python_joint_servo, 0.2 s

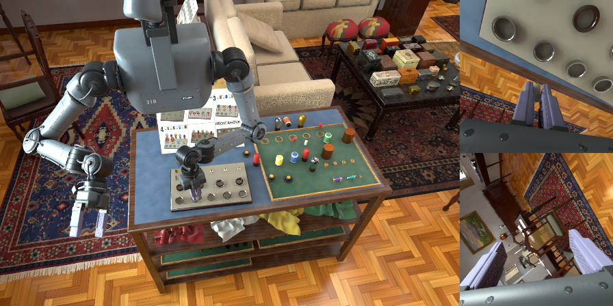R joints 12 52 -24 135 -12 -79 -1, 525 -291 1146, 85 -22 -47, -37 38 -85, 94. L joints 2 19 -54 124 -3 -105 75, 299 46 919, 23 7 -97, -28 96 0, 13. Torso joints 517. Base. Camera 1050 46 2030, -65 12 -75, 18 98 0
right.servo_j([0.210, 0.906, -0.412, 2.350, -0.216, -1.379, -0.020])
right.gripper.move(0.094)
left.servo_j([0.032, 0.332, -0.937, 2.169, -0.052, -1.841, 1.305])
left.gripper.move(0.013)
torso.move(0.517)
base.move(0.000, 0.000, 0.000)

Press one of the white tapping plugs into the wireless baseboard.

right.servo_j([0.211, 0.908, -0.415, 2.350, -0.215, -1.378, -0.017])
left.servo_j([0.049, 0.369, -1.093, 2.220, -0.079, -1.867, 1.466])
left.gripper.move(0.009)
